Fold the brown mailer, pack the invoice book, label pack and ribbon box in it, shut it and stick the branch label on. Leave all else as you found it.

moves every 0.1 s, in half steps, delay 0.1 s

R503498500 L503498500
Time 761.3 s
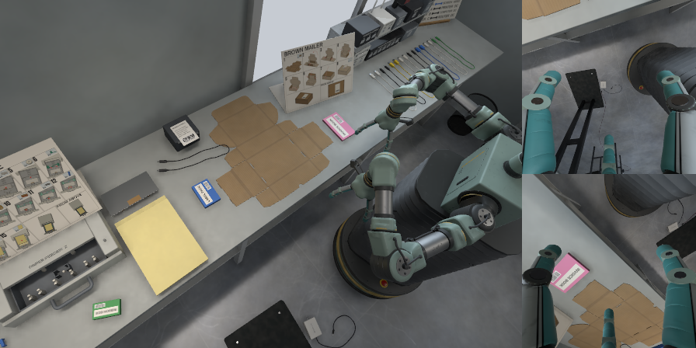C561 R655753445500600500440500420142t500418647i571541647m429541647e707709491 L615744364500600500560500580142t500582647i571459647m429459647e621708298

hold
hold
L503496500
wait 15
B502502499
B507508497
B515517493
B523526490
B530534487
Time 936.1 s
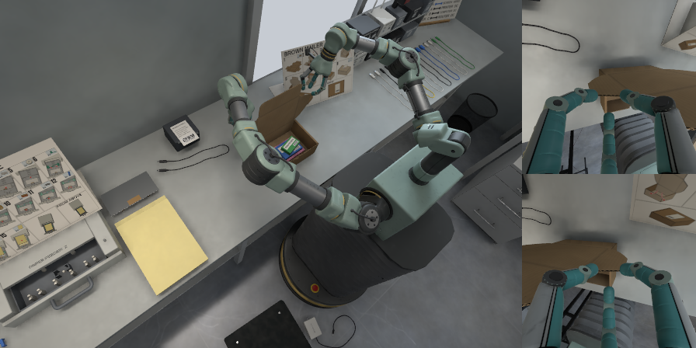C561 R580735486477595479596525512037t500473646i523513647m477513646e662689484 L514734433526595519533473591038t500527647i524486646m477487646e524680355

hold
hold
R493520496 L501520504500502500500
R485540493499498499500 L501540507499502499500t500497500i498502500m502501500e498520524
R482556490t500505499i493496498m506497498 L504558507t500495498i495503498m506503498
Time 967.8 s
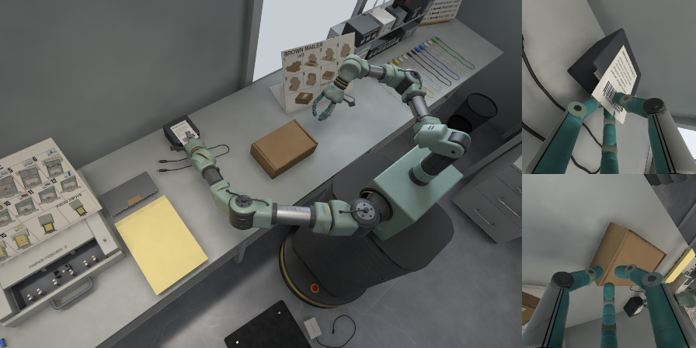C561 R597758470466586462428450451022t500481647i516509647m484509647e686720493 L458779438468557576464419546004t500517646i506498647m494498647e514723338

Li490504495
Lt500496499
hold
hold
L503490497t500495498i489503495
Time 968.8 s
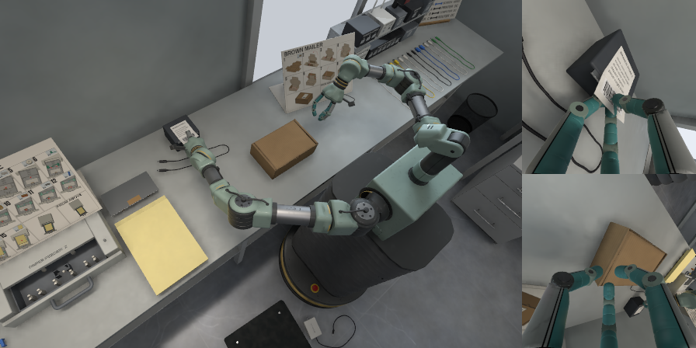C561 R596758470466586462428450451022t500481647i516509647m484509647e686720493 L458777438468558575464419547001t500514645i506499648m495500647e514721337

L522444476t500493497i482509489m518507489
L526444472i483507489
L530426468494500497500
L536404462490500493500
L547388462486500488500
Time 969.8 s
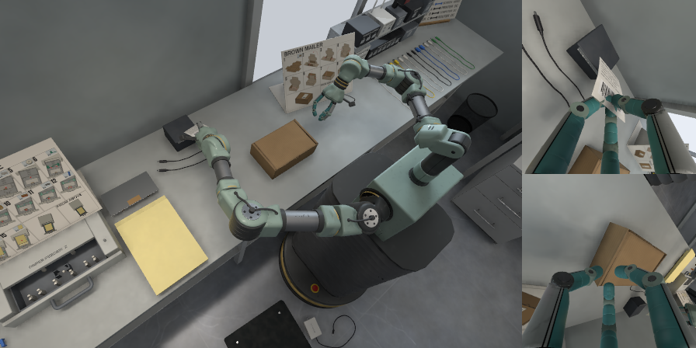C561 R597758470466586462428450451022t500481647i516509647m484509647e686720493 L475749428473567569458427555000t500512645i505501647m495501648e516701323

L635482524490500493500t500494497i483506489m518506489
L637488526490500493500
L638488527492500494500e505464537
L637490526492500494500e506460544
L637488526493500493500t500493497e508458551
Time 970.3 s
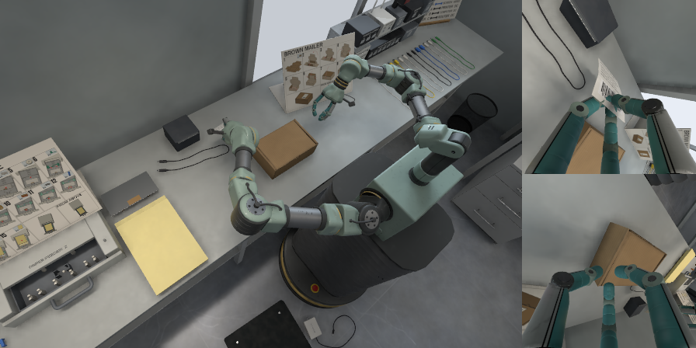C561 R597758470466586462428450451022t500481647i516509647m484509647e686720493 L497747432476572565455432559000t500513645i506500647m495501648e518694324

L637490526492500491500
L637490526492500491500
L637490526490500493500
L637490526492500494500e517458581
L637490526492500494500e523456587
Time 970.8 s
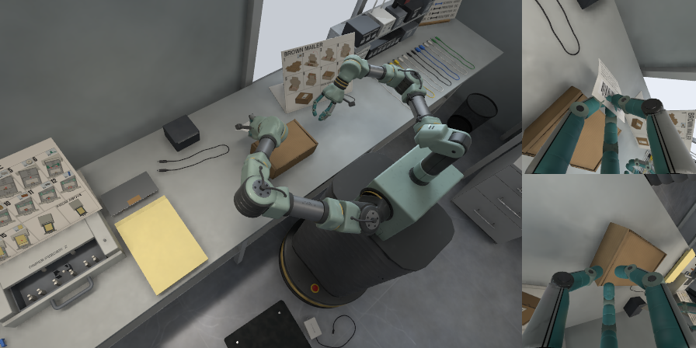C561 R597758470466586462428450451022t500481647i516509647m484509647e686720493 L522746437479577561452438562000t500513645i506500647m495501648e519686334

L637490526492502494500e528456592
L637490526490502493500e533458597
L637490526490500493500e538460602
L634492526492500491500e542462601
L611500520e537474587
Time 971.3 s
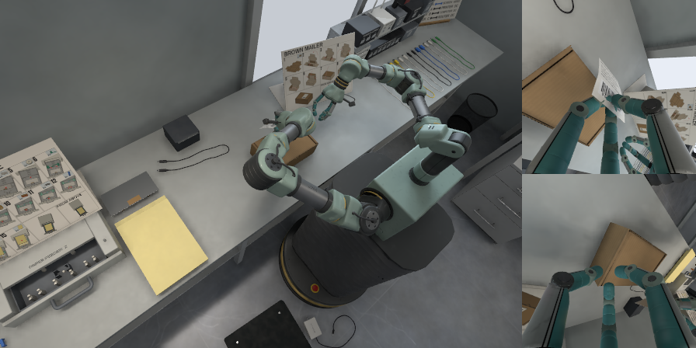C561 R597758470466586462428450451022t500481647i516509647m484509647e686720493 L550744443482581556450444566000t500513645i506500647m495501648e525678350

L583508514496500496500e527488568
L549510508
hold
hold
hold
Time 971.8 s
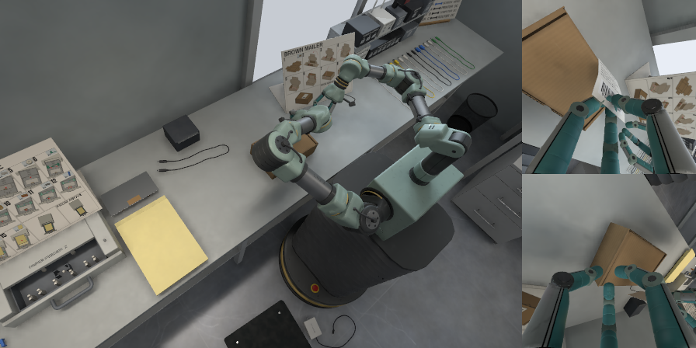C561 R597758470466586462428450451022t500481647i516509647m484509647e686720493 L564746446484583554448447567000t500513645i506500647m495501648e530674363

hold
hold
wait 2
L497498497
hold
hold
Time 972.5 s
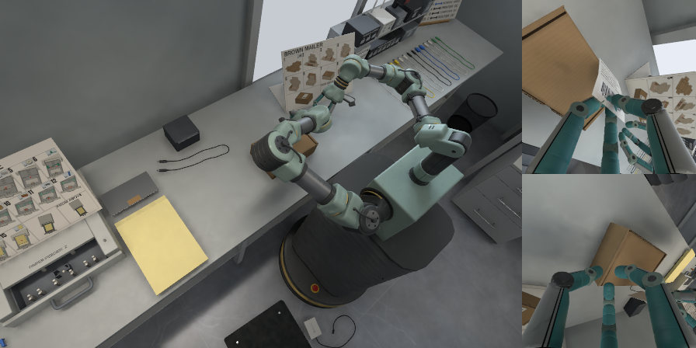C561 R597758470466586462428450451022t500481647i516509647m484509647e686720493 L564746446484583554448447567000t500513645i506500647m495501648e530674363

hold
hold
hold
hold
L506514492500504500500
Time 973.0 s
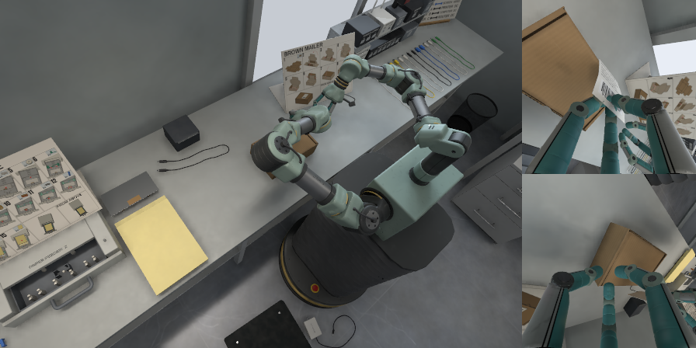C561 R597758470466586462428450451022t500481647i516509647m484509647e686720493 L563746445484583554448447567000t500513645i506500647m495501648e530674363

L509534486500508500500
L513550482500512500500
L514556480500512500500
L513548485500510500500
L509538489
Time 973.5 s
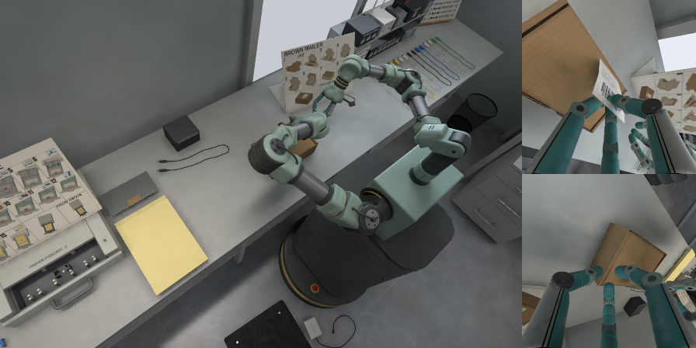C561 R597758470466586462428450451022t500481647i516509647m484509647e686720493 L565752444487583554451447569000t500513645i506500647m495501648e528678363

L507530490
L509526489
L510524485e497514508
R496498496 L512524483e497514508
R468500484499500499500 L512524483e497512508
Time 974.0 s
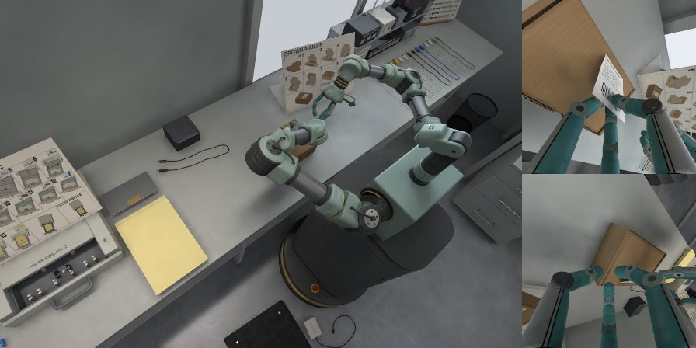C561 R597758470466586462428450451022t500481647i516509647m484509647e686720493 L566759441488583555453447571000t500513645i506500647m495501648e526683364

R437502469497500497500 L512524483
R409504458496500496500 L510524485
R395504452494500494500 L507524485
R392504449494500494500 L506524486
R392504449493502496500 L507524487
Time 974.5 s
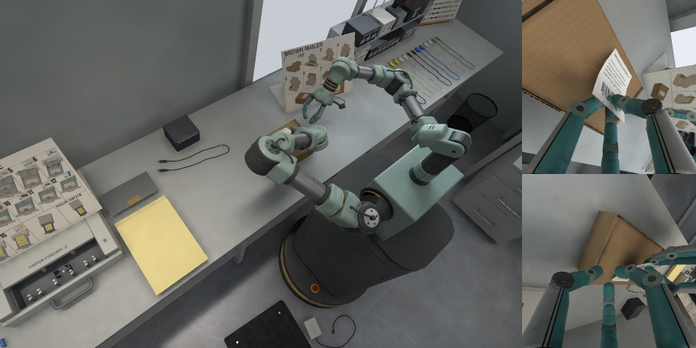C561 R584759465468586460427451452022t500481647i516509647m484509647e674720491 L568764439488583555453447571000t500513645i506500647m495501648e526685366

R393504448494502497500 L509524489
R392504449494502497500 L507524490
R392506449494500497500
R396512450494500497500 L504510496
R423524461 L503502497
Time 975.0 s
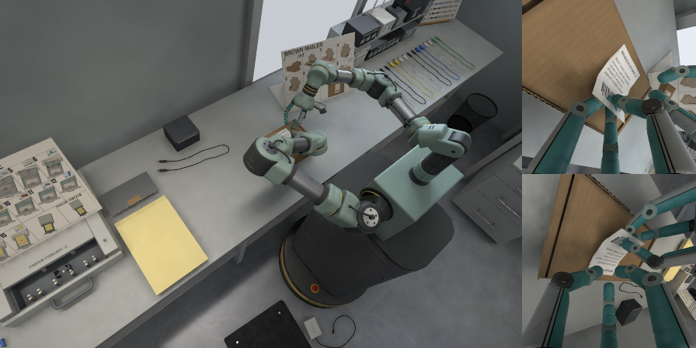C561 R563760455471585456426451455022t500481647i516509647m484509647e652720484 L569768437488583555453447571000t500513645i506500647m495501648e525689367

R455534471
R483532486
hold
R501506499500500500500
hold
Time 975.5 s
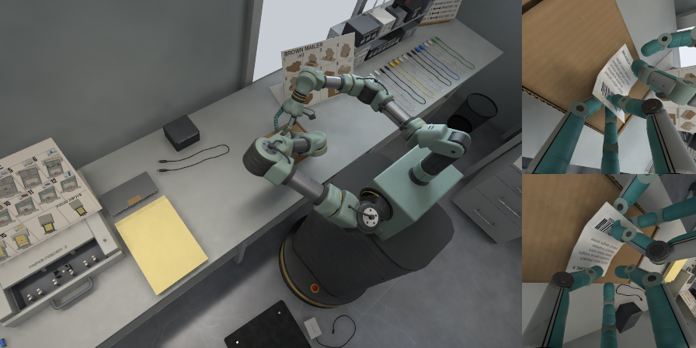C561 R555765451471585455425451455022t500481647i516509647m484509647e642723479 L569769437488583555453447571000t500513645i506500647m495501648e525689368

hold
hold
R500510503
R497520508
R497530508
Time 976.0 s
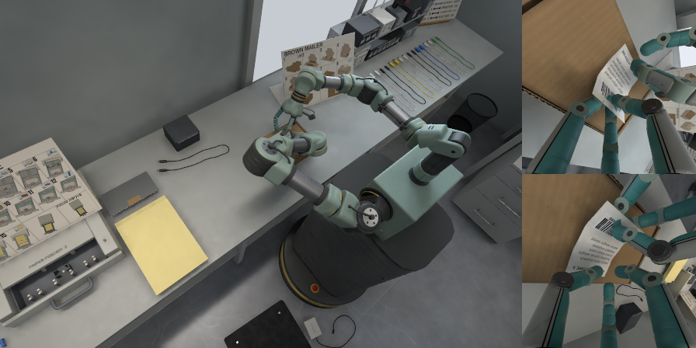C561 R555766451471585455425451455022t500481647i516509647m484509647e642723479 L569769437488583555453447571000t500513645i506500647m495501648e525689368

R499530504
R501526501
R501520499 Lt500495497i486505492m514505492
Lt500498500i495502498m505502498
Rt500497501 L503498497t500501500i501500500m499500500
